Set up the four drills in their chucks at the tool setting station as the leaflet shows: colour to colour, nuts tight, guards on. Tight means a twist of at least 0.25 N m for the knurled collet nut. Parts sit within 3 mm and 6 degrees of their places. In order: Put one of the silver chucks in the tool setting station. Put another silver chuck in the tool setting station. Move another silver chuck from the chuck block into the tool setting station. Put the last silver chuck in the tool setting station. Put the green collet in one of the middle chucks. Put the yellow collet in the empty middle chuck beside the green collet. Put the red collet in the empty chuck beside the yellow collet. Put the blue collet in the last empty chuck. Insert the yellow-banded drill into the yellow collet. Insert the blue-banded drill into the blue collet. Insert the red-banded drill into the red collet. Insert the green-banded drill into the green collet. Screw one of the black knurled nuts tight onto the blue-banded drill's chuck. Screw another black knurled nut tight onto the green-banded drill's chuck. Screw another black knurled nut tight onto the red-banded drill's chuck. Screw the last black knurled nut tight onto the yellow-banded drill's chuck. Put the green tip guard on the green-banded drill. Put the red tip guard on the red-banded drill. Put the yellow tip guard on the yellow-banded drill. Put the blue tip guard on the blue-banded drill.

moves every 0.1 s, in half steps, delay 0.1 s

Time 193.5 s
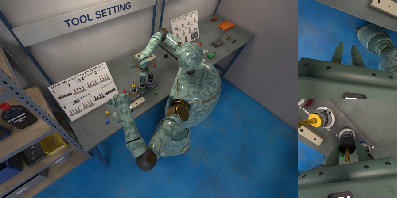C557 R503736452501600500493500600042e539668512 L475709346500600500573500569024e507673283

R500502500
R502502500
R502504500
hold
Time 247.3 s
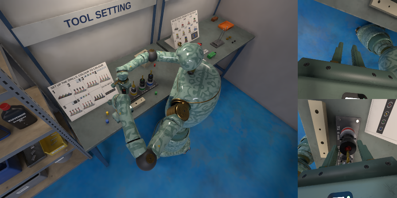C557 R468738423500600499417501556053e518689474 L475709346500600500573500569024e507673283

hold
hold
R500500500500454500500
R500500500500410500500
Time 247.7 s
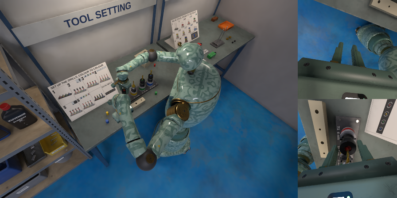C557 R467738423500600499414501551053e518689474 L475709346500600500573500569024e507673283

R502498502500396500500e498486500
R502498502500394500500
R500498500500394500500
R500498500500394500500
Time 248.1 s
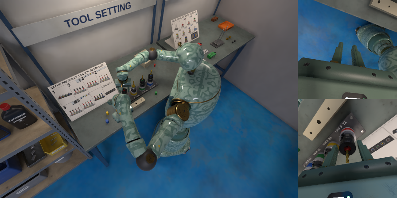C557 R468738423501600499403500475053e518686474 L475709346500600500573500569024e507673283

R500500500500394500500
R500500500500394500500
R502498500500394500500
R502498500500394500500
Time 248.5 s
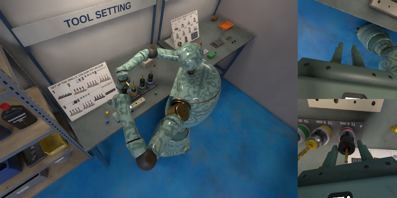C557 R467739423501600500452500412053e518682474 L475709346500600500573500569024e507673283

R500498502500394500500
R500498500500394500500e500492500
R502498500500396500500
R502498500500396500500
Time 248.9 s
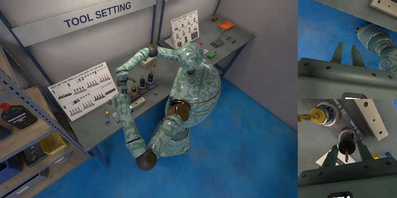C557 R468739423501600500531500405053e518678474 L475709346500600500573500569024e507674283

R500498502500394500500
R500500500500394500500
R500498500500394500500
R500498500502394498500
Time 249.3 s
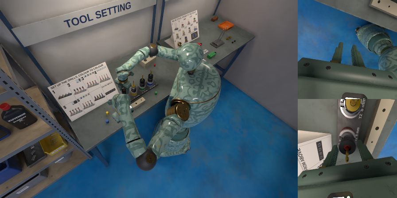C557 R467738423500600500590500457053e518676474 L475709346500600500573500569024e507674283

R502500500502394498500
R502500500500398500500
R500498500498420500500
R500498502500446500500
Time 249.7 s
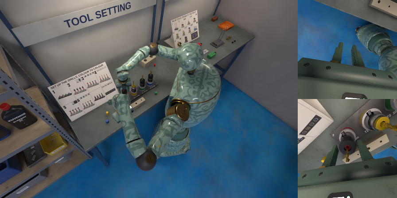C557 R468739423500600500595500532053e518673473 L475709346500600500573500569024e507674283

R500498500500472500500
R502498500500490500460
R502500500500498500460
R500500500500502500460
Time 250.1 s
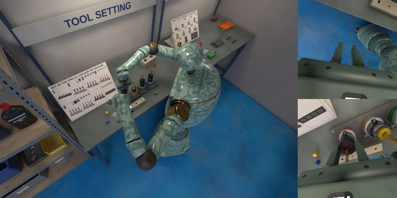C557 R468738423500600500587500550039e519672473 L475709346500600500573500569024e506674283

hold
hold
hold
R500500500500544500500
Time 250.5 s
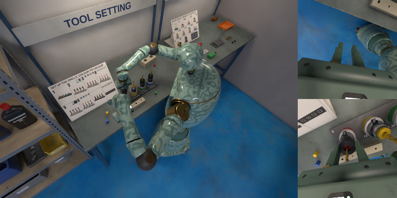C557 R468738423500600500587500549040e519672473 L475709346500600500573500569024e507674283

R500500500500590500500e498514500
R500500500500606502500
R502500500498606502500
R502500500498606502500
